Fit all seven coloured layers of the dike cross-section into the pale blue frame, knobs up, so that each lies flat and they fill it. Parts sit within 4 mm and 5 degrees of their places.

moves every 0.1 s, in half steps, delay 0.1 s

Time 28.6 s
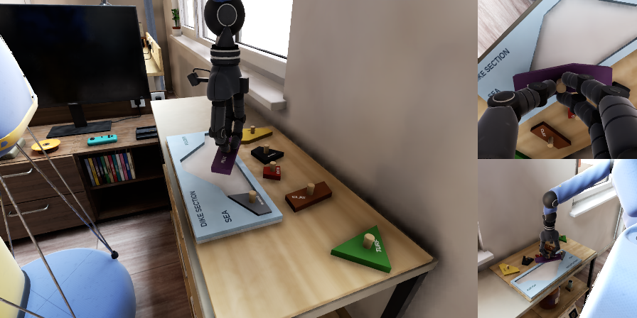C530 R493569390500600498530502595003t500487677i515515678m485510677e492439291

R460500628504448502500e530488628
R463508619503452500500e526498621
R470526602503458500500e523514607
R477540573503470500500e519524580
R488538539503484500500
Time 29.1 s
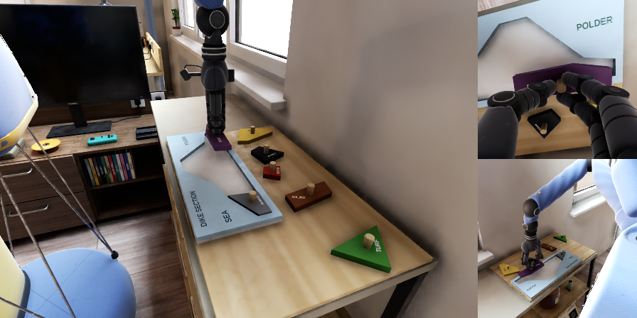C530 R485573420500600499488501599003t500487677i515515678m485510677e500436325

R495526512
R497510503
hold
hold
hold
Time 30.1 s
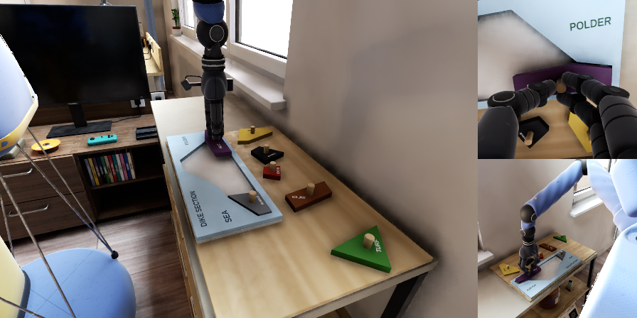C530 R485579423500600500485500599003t500487677i515515678m485510677e502440331

R497506503
R496506508
R496506511
R496504511
R497502505
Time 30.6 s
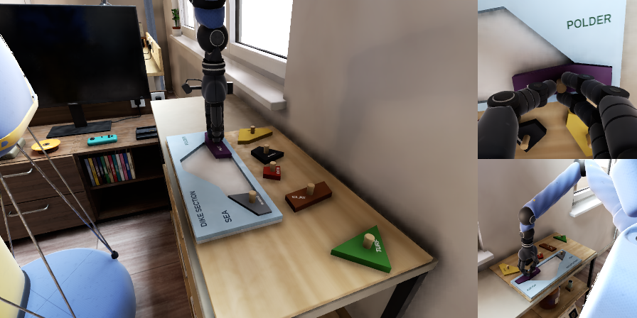C530 R485582425500600500485500599002t500488676i515515678m485510678e503442333

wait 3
Rt500502499i500498499
Rt500500501i500499500m500500501
Rt500498500i500502500m500502500
Rt500497500i500503500m500503500
Rt500496500i500504500m500505500
Rt500492500i500508500m500511500
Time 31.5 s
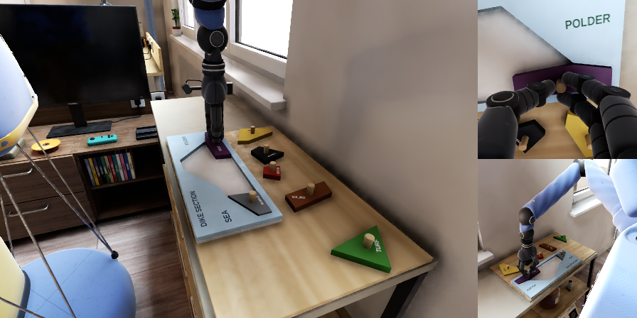C530 R485582425500600500485500599006t500485677i515517678m485511678e503443334

Rt500492500i500508500m500510500
Ri500503500
hold
hold
R498490501i500499500
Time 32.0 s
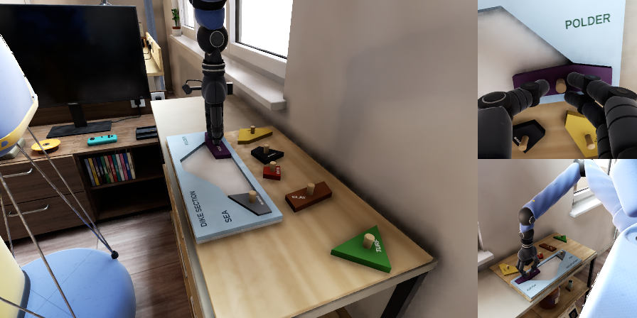C530 R485582425500600500485500599024t500476677i515523678m485522678e503443334

R498472501
R504454499e489470486
R517442496
R547450488
R580472478
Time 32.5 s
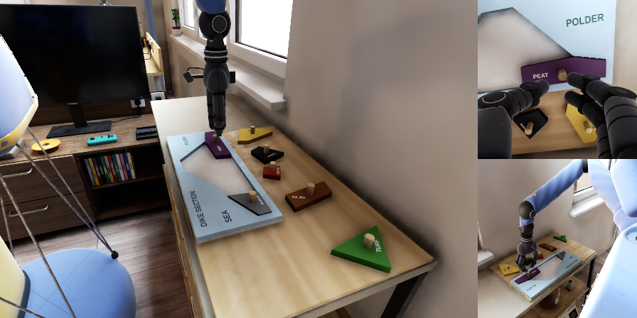C530 R488572424500600500485500599024t500476677i515523678m485522678e501437331

R605492471e497506456
R617498466e498508463
R611500468e504526463
R594504472e510546468
R563514479e512546480
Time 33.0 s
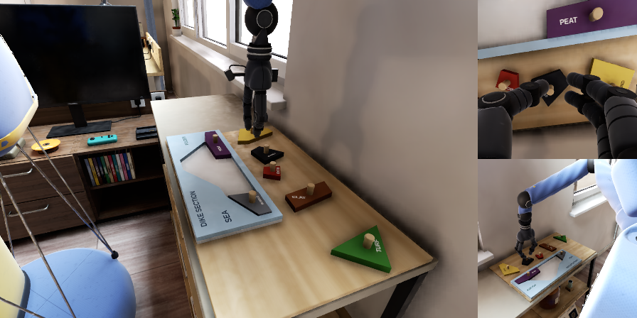C530 R515571416499600500485500599024t500476677i515523678m485522678e500438320

R532518492
R507516499
R497506503
R496500501
hold
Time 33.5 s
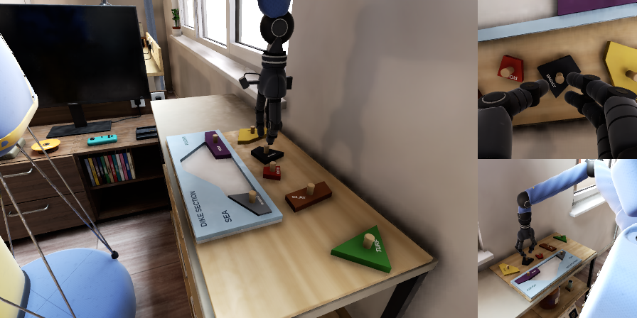C530 R522575414500600500485500599024t500476677i515523678m485522678e502445317

hold
hold
R498510501
R497524500
R497534500
R497532500
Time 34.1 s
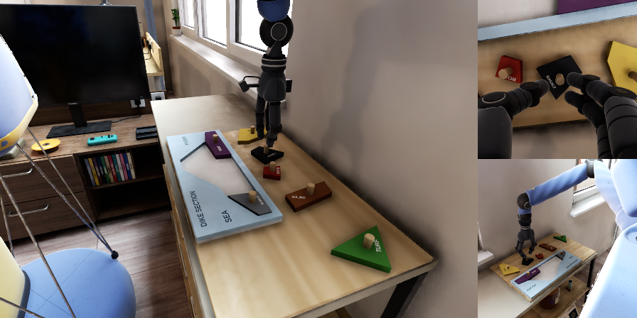C530 R522578414500600500485500599024t500476677i515523678m485522678e503446318

R498524501
R498514501
R498504501
hold
hold
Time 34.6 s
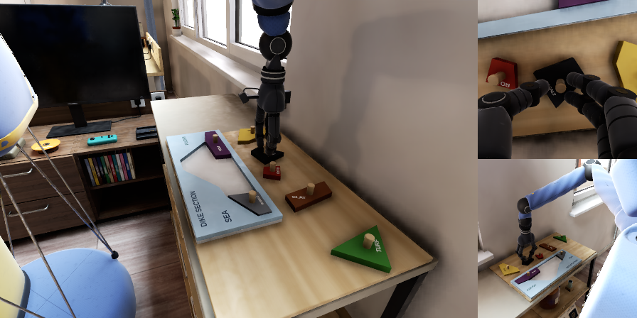C530 R522584414500600500485500599024t500476677i515523678m485522678e504450319

Rt500505500i500496500m500496500
Ri500495500m500495500
Rt500506500i500495500m500495500
R496496501t500506500i500495500m500495500
Rt500505500i500495500m500495500
Rt500505500i500495500m500495500
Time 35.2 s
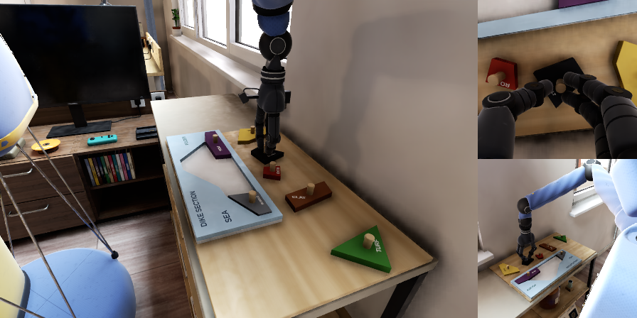C530 R522584414500600500485500599011t500483677i515517678m485517678e504450318

Rt500505500i500495500m500495500
Rt500501500i500499500m500495500
Rt500500499m500494499
Rt500504498i500497499m500498499
R497496500t500506498i500496499
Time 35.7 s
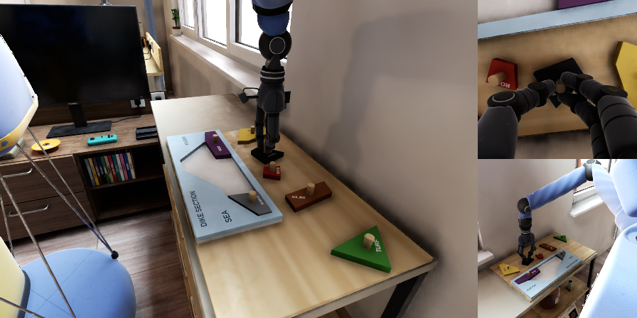C530 R522584414500600500485500599004t500486677i515514679m485511679e504450318

R497480497500498500500m500500499e496488498
R495464491500492500500m500499499
R483452470500472500500t500504499m500497499
R469452443500448500500
R456466415500424500500e470472416
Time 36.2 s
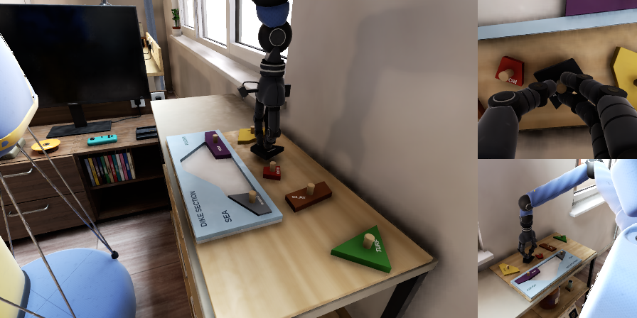C530 R520578411500600500476500597003t500488677i515514679m485512678e502446315

R448486395498410501500e467482406
R444496391498404501500e463494398
R446498397498406501500
R451500408498418501500e467534400
R462502425498432501500e473542413
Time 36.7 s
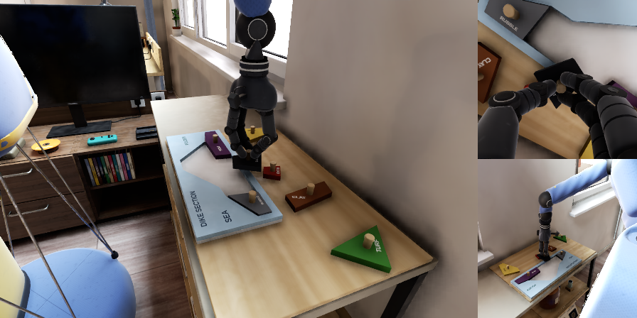C530 R507574386500600501414500551003t500488677i515513679m485512678e492442289

R476510452498458501500e485534450
R489512480497480500500e497516484
R495510497
hold
hold
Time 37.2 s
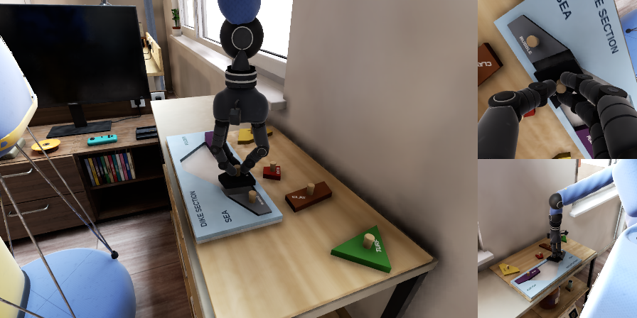C530 R502577375500600500402500519002t500488677i515513679m485512678e488448278

hold
R496498501
R496502501
R497506503
R498508501e504526492
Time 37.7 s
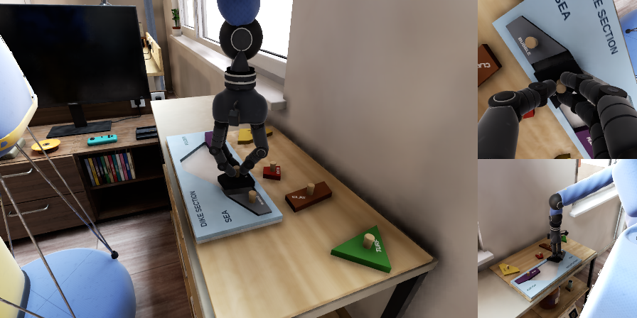C530 R501577374500600500402500519002t500488677i515513679m485512678e488448278

R498510501e504534486
R497512500e504536486
R500508497e501522489
R501506494
R505500491
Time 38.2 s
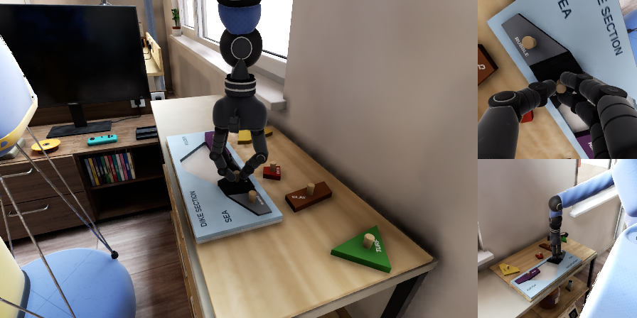C530 R502581374500600500402500519002t500488677i515513679m485512678e489454276

R505498488
R504498489
R502500493
hold
hold
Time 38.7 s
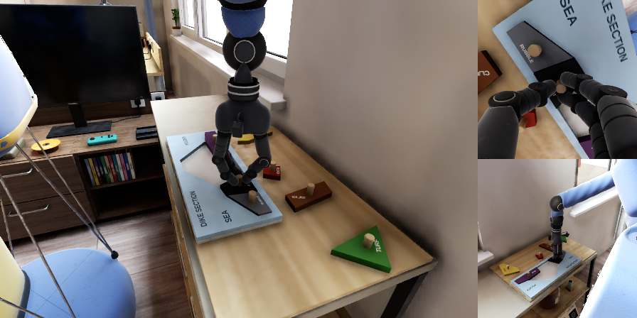C530 R503582371500600500402500519002t500488677i515513679m485512678e488455274

R497498500
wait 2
Rt500503499i500495498m500498499
Ri500496498
Rt500501500i500499500m500499500
Rt500499500i500501500m500501500
Rt500498500i500503500m500502500
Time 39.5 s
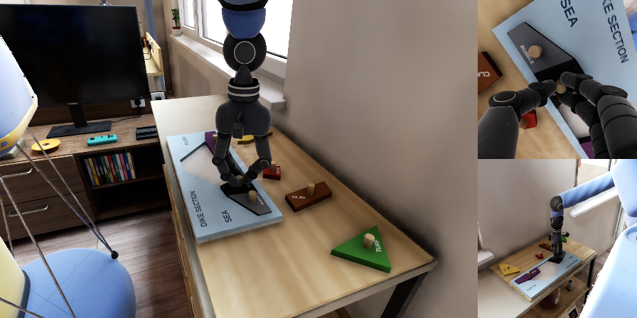C530 R503582371500600500402500519004t500487678i515514679m485512678e488455274

Rt500497500i500504500m500504500
Rt500496500i500505500m500505500
Rt500490500i500510500m500511500
Rt500492499i500506499
Ri500503499m500505500
hold
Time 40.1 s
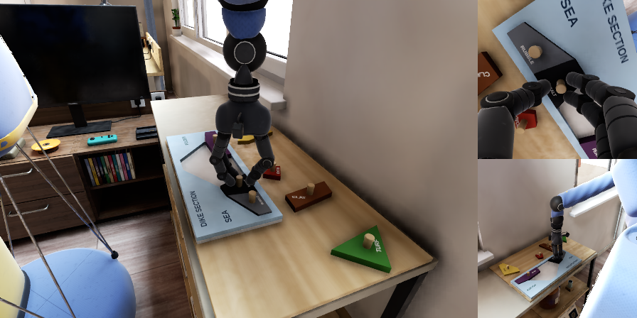C530 R503582371500600500402500519022t500478677i515523679m485522678e488455274

R497494503m500499500
R497480503
R498464501
R503448497
R511444491e484480480
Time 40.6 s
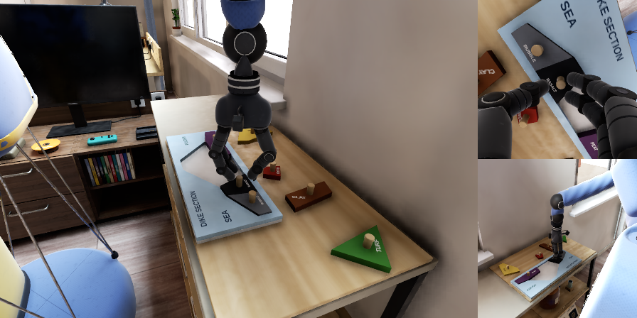C530 R503577371500600500402500519024t500476677i515523678m485523678e487454273

R535460474e480490472
R563482454e481506467
R590496436e479516458
R604498428500500500500e481516464
R608498424e484514471
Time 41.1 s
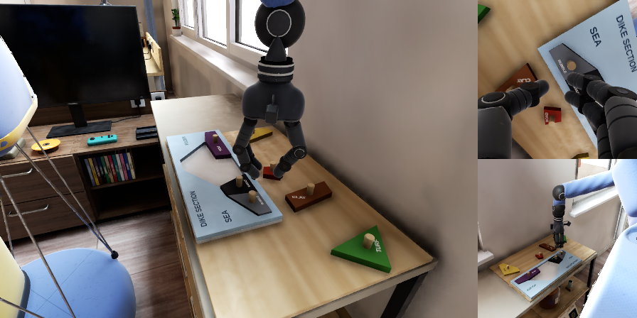C530 R519571360499600500402499519024t500476677i515523678m485523678e482452266

R608496424e490512482
R608496424e494512487
R607496422e500508497
R605502427e507510505
R596508434e511506514
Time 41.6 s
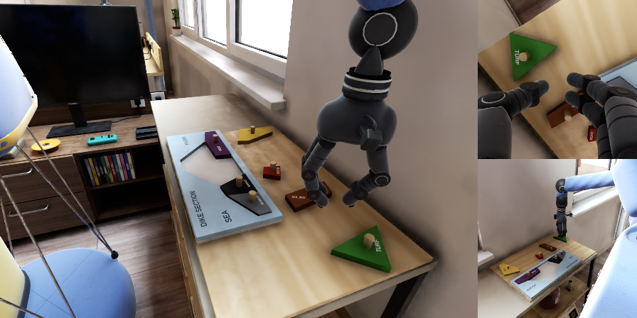C530 R547571339499600501402499519024t500476677i515523678m485523678e480455261

R569516451
R540518473
R517510489
R505500496
hold
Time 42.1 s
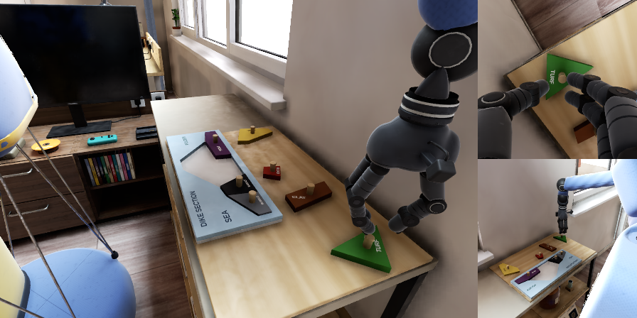C530 R561575329499600500402499519024t500476677i515523678m485523678e482456263

hold
R493512504
R488526505
R490534500
R494532499
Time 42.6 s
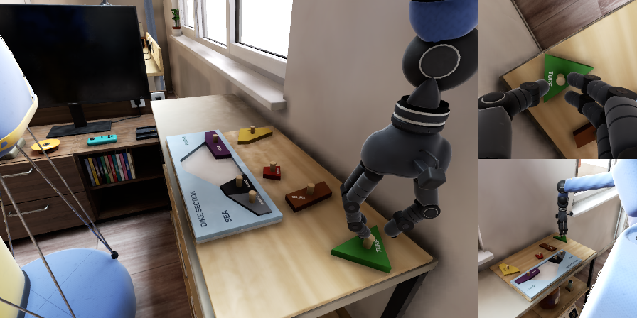C530 R560579330500600500402500519024t500476677i515523678m485523678e482458263

R498524501
R497514503
R498504501e502518496
R497498500e502512499
Re502510499
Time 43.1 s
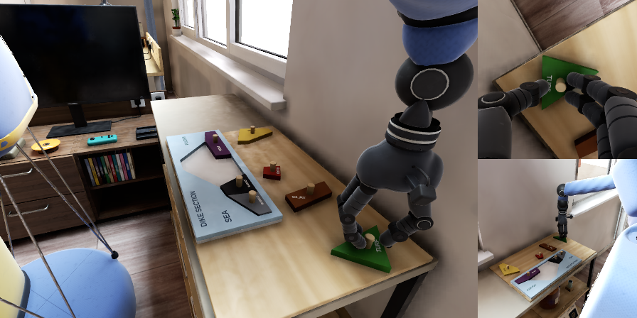C530 R560584330500600500402500519024t500476677i515523678m485523678e483461263

hold
hold
Rt500504500i500496500m500495500
Rt500505500
Rt500505500i500495500m500494500
